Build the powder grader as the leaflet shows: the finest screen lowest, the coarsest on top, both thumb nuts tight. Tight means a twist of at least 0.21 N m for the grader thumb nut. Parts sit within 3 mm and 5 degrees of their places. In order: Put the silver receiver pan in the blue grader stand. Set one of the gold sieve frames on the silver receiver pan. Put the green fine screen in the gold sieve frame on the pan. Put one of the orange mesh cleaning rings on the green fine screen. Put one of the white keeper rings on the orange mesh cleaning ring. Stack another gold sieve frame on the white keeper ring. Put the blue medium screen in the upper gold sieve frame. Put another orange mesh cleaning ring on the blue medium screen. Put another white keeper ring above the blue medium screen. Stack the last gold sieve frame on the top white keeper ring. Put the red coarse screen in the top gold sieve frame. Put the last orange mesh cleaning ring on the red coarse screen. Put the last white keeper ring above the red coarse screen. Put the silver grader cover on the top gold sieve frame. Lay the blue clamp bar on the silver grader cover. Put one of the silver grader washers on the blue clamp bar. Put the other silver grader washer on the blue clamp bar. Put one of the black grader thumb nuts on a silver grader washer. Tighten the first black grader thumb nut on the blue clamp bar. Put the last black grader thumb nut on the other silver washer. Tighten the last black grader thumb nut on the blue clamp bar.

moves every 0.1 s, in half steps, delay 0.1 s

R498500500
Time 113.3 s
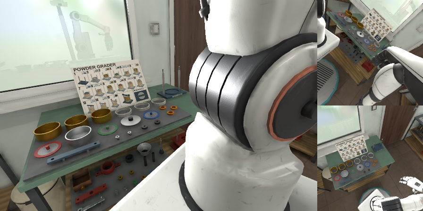C525 R596526338500600500428500569136t521485675i530648677m506649678r482650673l460647646e531427294

B499496500
B498486500
B495472500
B493459500
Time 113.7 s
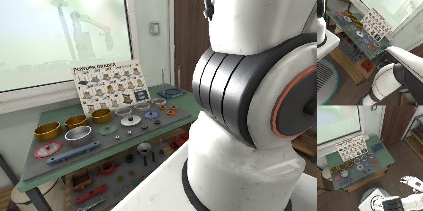C525 R599526340500600501428500569136t521485675i530648677m506649678r482650673l460647646e533427295

R504500504 B491449500
B490444500
B490442501
B491443501
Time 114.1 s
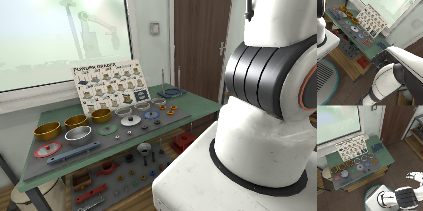C525 R618526355500600500428500569136t521485675i530648677m506649678r482650673l460647646e550427308

B492448500
B493457500
B494468500
B496481500
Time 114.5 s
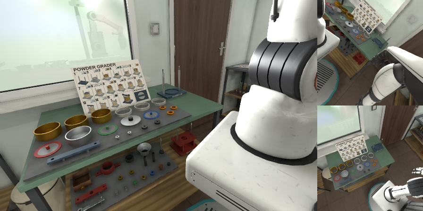C525 R635527368499600500428500569136t521485675i530648677m506649678r482650673l460647646e569427322

hold
hold
hold
hold
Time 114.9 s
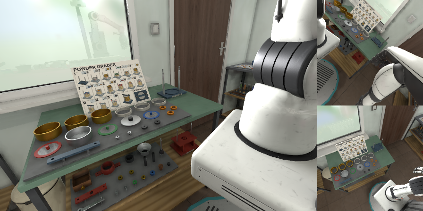C525 R637526369500600500428500569136t521484675i530648677m506649678r482650673l460647646e573427325

hold
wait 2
R498502500
R498510500e500512500
R498524500e500526500
